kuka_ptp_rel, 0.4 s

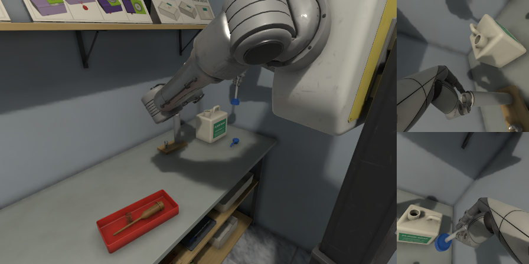R joints 31 42 -23 110 26 -85 45, 688 -326 343, 7 0 -100, 99 -12 7, 3, tips 16 38 134, 26 58 136, 6 57 136, -11 46 60. L joints 53 17 -61 70 19 -50 8, 795 11 218, 41 31 -86, -60 80 0, 12, tips 15 -30 134, 17 -70 135, 7 -47 76, -11 -43 68. Torso joints 915. Base. Camera -183 546 629, 74 -51 -44, -57 -82 0

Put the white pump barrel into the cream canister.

R: PTP_REL {A1 0.01, A2 0.02, A3 0.03, A4 0.00, A5 0.05, A6 0.00, A7 -0.02}
R: GRIP(0.0)
L: PTP_REL {A1 4.45, A2 3.67, A3 1.45, A4 8.22, A5 5.21, A6 -7.89, A7 -0.29}
L: GRIP(0.0)
L: SET_index({index_x 0.3, index_y 1.4, index_z 0.4})
L: SET_middle({middle_x 0.1, middle_y -0.2, middle_z -4.3})
L: SET_ring({ring_x 0.0, ring_y -1.0, ring_z -4.0})
